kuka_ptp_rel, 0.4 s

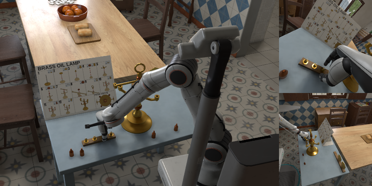R joints -54 24 121 -86 37 111, 467 386 788, 5 0 -100, 100 1 5, 20, tips 21 37 176, 22 96 178, 9 61 105, -14 57 94, -30 55 85. Torso joints 462. Camera -686 578 1975, 75 -24 -62, -27 -96 5

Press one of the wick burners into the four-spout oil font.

GRIP(9.6)
SET_thumb({thumb_x 0.1, thumb_y 5.0, thumb_z 0.0})
SET_index({index_x 0.4, index_y -6.3, index_z 0.2})
